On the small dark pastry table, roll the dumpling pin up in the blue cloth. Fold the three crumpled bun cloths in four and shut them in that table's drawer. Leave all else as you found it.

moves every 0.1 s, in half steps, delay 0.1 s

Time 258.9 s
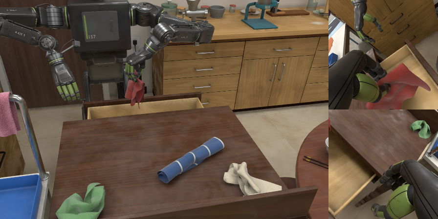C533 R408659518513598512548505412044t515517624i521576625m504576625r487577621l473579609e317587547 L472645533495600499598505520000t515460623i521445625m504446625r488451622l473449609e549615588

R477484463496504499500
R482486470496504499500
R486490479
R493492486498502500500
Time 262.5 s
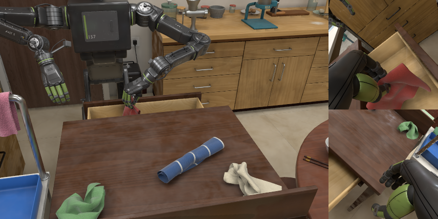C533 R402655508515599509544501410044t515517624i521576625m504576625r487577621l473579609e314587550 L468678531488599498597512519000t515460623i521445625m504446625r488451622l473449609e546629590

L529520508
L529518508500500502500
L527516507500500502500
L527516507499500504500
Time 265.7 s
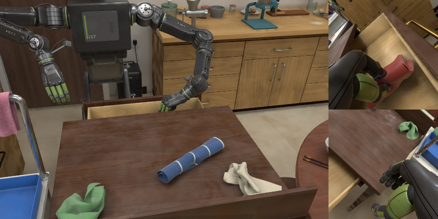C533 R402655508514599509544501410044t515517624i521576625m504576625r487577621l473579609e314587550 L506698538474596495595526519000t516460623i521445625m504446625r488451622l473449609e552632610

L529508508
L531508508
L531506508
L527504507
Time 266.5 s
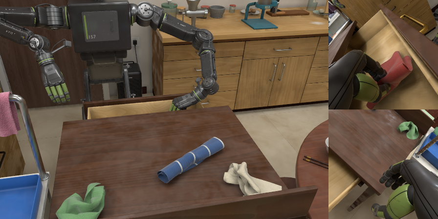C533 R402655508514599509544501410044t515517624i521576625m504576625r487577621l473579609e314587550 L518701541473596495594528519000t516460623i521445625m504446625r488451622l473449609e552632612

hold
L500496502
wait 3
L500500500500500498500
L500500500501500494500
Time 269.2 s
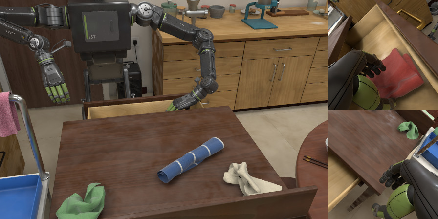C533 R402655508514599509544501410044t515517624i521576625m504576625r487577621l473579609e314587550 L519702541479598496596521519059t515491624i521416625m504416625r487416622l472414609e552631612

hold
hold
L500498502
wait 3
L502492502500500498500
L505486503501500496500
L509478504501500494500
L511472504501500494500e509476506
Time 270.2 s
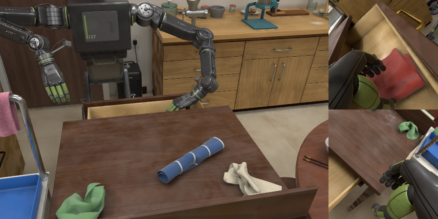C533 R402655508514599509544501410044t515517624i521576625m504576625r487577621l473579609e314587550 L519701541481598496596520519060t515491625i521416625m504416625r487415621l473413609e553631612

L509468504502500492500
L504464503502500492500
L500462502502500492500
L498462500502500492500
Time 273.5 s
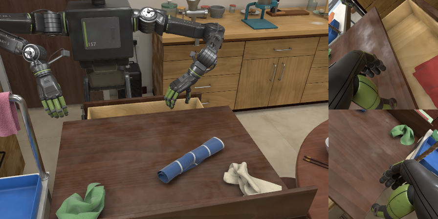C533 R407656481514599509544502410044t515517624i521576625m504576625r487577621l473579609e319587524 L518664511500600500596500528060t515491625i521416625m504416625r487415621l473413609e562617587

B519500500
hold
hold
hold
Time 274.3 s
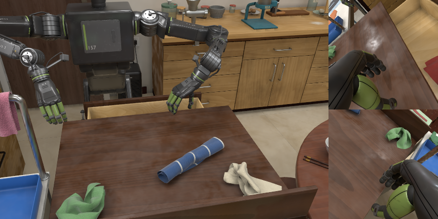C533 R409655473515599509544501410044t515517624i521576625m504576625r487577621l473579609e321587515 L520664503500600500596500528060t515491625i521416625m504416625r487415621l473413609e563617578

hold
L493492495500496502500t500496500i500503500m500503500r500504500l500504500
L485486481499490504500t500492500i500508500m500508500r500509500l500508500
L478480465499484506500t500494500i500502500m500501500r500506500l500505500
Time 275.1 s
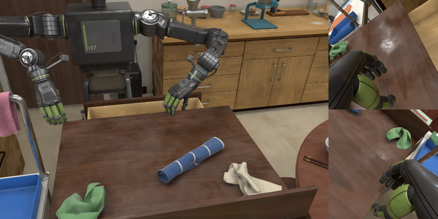C533 R409655473514599509544501410044t515517624i521576625m504576625r487577621l473579609e321587515 L514659493493600499590506542046t515484625i521423626m504422625r487424621l473421609e562618571

L456476442498474512500t500498500i500502500m500500501
L456478442496472511500t500494499i500504499m500501500
L456480442496472511500t500498500i500502500
L454484444498474512500t500494499i500504499m500503499
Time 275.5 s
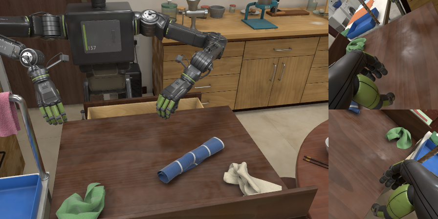C533 R409655473514599509544501410044t515517624i521576625m504576625r487577621l473579609e321587515 L504654480485599496579514559038t515479624i521427625m504426626r487427621l472425609e559621563

L454486444498474512500t500501500i500499500m500502500e483502460
L454488442495472513500
L454492442496472511500
L452496444496474511500
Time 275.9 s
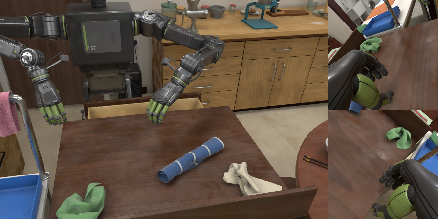C533 R409655473515599509544501410044t515517624i521576625m504576625r487577621l473579609e321587515 L494651467478597490564522574034t515477624i521429625m504428625r487427621l472425609e555622554

L450496443494474511500
L448498443490474510500
L448500445488474508500
L448504445488474508500
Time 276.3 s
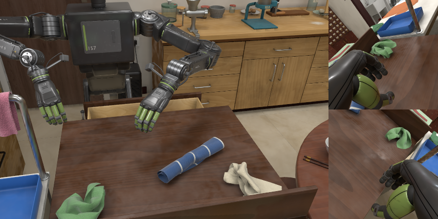C533 R409655473515599509544501410044t515517624i521576625m504576625r487577621l473579609e321587515 L484651454473594482547530583035t515478624i521428625m504428625r487427621l472425609e549624545

L446506444488474510500
L444508444490474510500
L444510444490472508500
L442510442488472508500
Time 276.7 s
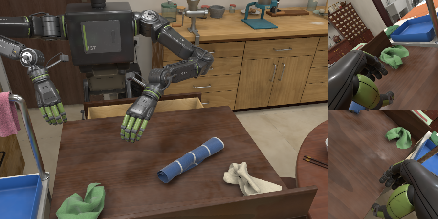C533 R409655473515599509544501410044t515517624i521576625m504576625r487577621l473579609e321587515 L472652440471591469528539588035t515478624i521428625m504428625r487427621l472425609e540630536

L442514444488474508500
L447514447491476506500e421536466
L452514454491478506500e426528471
L462512464491482504500
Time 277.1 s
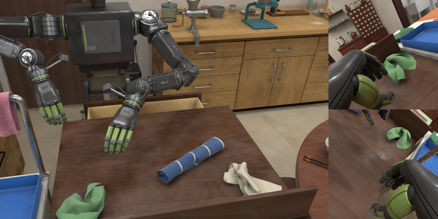C533 R409655473515599509544501410044t515517624i521576625m504576625r487577621l473579609e321587515 L460655427473586457509546588035t515478624i521428625m504428625r487427621l472425609e524639527

L474510475495486503500
L488504487
L498500498498498502500
hold
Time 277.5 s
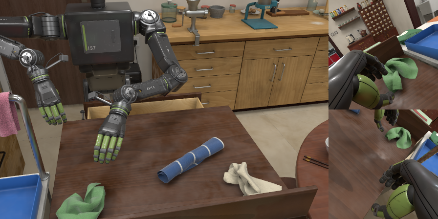C533 R408655473515599509544501410044t515517624i521576625m504576625r487577621l473579609e321587515 L453657421475584452498549587035t515478624i521428625m504428625r487427621l472425609e513642524

hold
hold
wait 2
L504496503
hold
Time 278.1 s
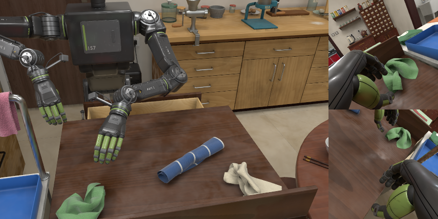C533 R409655473515599509544501410044t515517624i521576625m504576625r487577621l473579609e321587515 L454657421475584451498550586035t515478624i521428625m504428625r487427621l472425609e513643524

hold
hold
L500502500496502499500
L498510498492502498500
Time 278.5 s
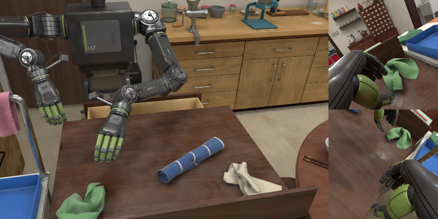C533 R409655473515599509544501410044t515517624i521576625m504576625r487577621l473579609e321587515 L454657421475583451498550586035t515478624i521428625m504428625r487427621l472425609e514643525

L499518496488504500500
L499520494486506499500
L500524492482508498500
L498528491480508498500
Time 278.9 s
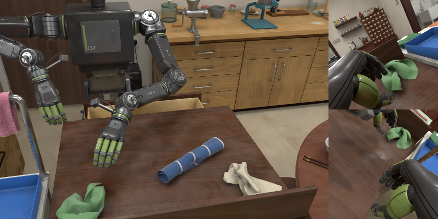C533 R409655473515599509544501410044t515517624i521576625m504576625r487577621l473579609e321587515 L453661419474579444502558581035t515478624i521428625m504428625r487427621l472425609e513646526

L498528491480508498500
L497522493482508498500
L497518495486506499500
L498512498490504498500
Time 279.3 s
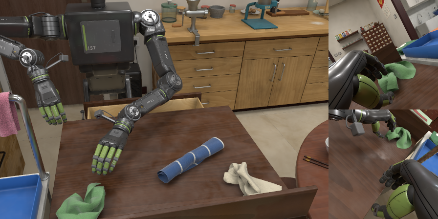C533 R409655473515599509544501410044t515517624i521576625m504576625r487577621l473579609e321587515 L453667416472571436507569572035t515478624i521428625m504428625r487427621l472425609e509652529

L500504500
L502500500
hold
L502498502
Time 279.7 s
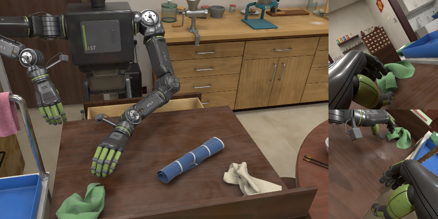C533 R409655473515599509544501410044t515517624i521576625m504576625r487577621l473579609e321587515 L452668416471569434509571570035t515478624i521428625m504428625r487427621l472425609e507655530

hold
L502500498
L501504496
L499506494500500502500
L499506494
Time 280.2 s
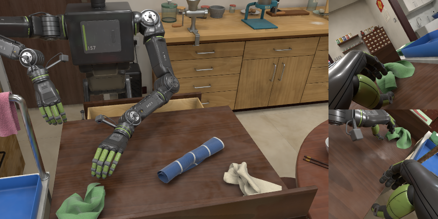C533 R409655473515599509544501410044t515517624i521576625m504576625r487577621l473579609e321587515 L452669415471569434509571570035t515478624i521428625m504428625r487427621l472425609e506655530

L500504492
L502502492
L502500492
L502500492
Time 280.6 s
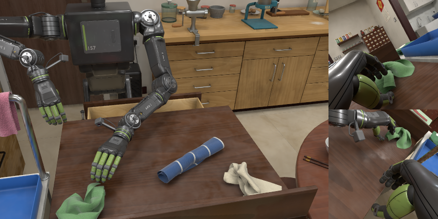C533 R409655473515599509544501410044t515517624i521576625m504576625r487577621l473579609e321587515 L452671413471569434508571570035t515478624i521428625m504428625r487427621l472425609e504654529

L500500492500498500500
L500500492
L500498490
L500496490
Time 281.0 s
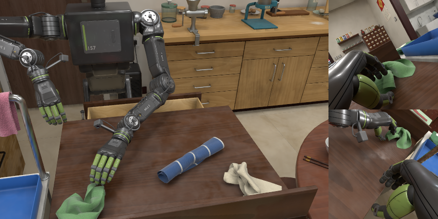C533 R409655473515599509544501410044t515517624i521576625m504576625r487577621l473579609e321587515 L452671410471569434508571570035t515478624i521428625m504428625r487427621l472425609e501654528

L500498490
L502498490
L502496492
hold
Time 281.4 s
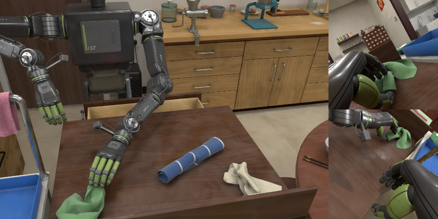C533 R409655473515599509544501410044t515517624i521576625m504576625r487577621l473579609e321587515 L452671408471569434508571570035t515478624i521428625m504428625r487427621l472425609e499652526

hold
L502498502
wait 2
L500498498
L501498496
L501498496
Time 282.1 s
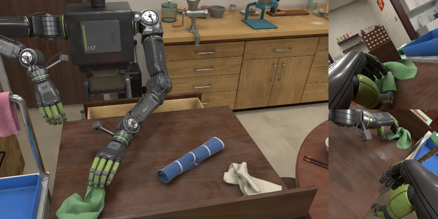C533 R409655473515599509544501410044t515517624i521576625m504576625r487577621l473579609e321587515 L452671407471569434508571570035t515478624i521428625m504428625r487427621l472425609e498651525

L501500496498502500500
L501500494t499501500
L501500496
L500500498t499502501
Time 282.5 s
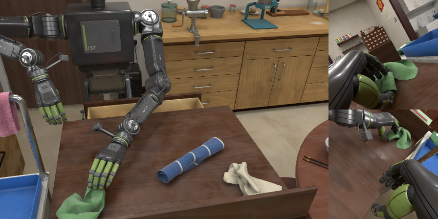C533 R409655473515599509544501410044t515517624i521576625m504576625r487577621l473579609e321587515 L452671405471569434508571570035t516477624i521428625m504428625r487427621l472425609e496650524

hold
Lt499503501
L502498502
hold
Lt499504500
hold
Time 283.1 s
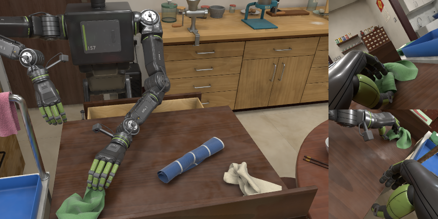C533 R408655473515599509544501410044t515517624i521576625m504576625r487577621l473579609e321587515 L451671405471569434508571570035t515478624i521428625m504428625r487427621l472425609e496650524

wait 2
L504500503t500497500i500504500m500505500r500505500l500505500
hold
Lt500496500i500504500m500505500r500505500l500505500
Lt500497500i500504500m500505500r500505500l500505500
Lt500497500m500505500r500505500l500505500
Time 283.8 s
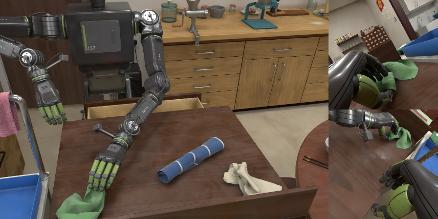C533 R409655473515599509544501410044t515517624i521576625m504576625r487577621l473579609e321587515 L452672405471569434508571570027t515474624i521432625m504433625r487432621l472430609e496650524

Lt500496500i500504500m500505500r500505500l500505500
Li500504500m500505500r500505500l500505500
Lt500496500i500504500m500505500r500505500l500505500
Lt500496500i500504500m500505500r500505500l500505500
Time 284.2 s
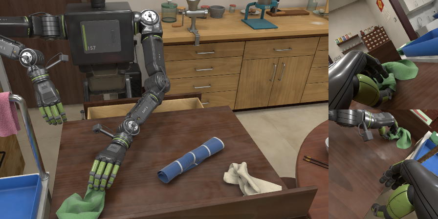C533 R409655473515599509544501410044t515517624i521576625m504576625r487577621l473579609e321587515 L452672405471569434508571570018t515470624i521436625m504439625r487438622l472436609e496650524

Lt500496500i500504500m500505500r500505500l500505500
Lt500496500i500504500m500505500r500505500l500506500
Lt499496500i500504500m500506500r500505500l500506500
Lt499495500i500504500m500506499r500505500l501506500
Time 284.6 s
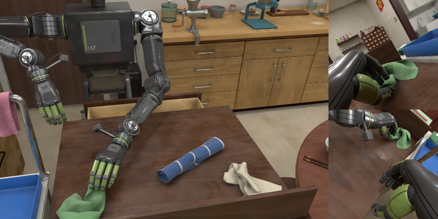C533 R409655473515599509544501410044t515517624i521576625m504576625r487577621l473579609e321587515 L452672405471569434508571570008t516466624i521441625m504445626r487444622l472443609e496650524

Lt500495500i500505500m500506499r500505500l501506500
Lt500494500i500505500m500506499r500506500
Lt500493500i500506500
Lt500497499i500507499
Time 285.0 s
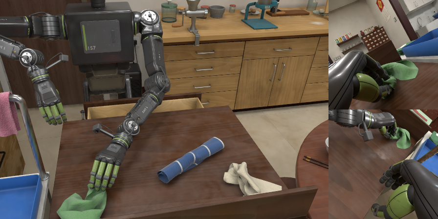C533 R409655473515599509544501410044t515517624i521576625m504576625r487577621l473579609e321587515 L452672405471569433508571570002t515464625i521445626m504449627r487451622l473450610e496650524

Li500508498
Lt500489497i499505498m501505498
Lt501483495i499506497m501506497
Lt501481495
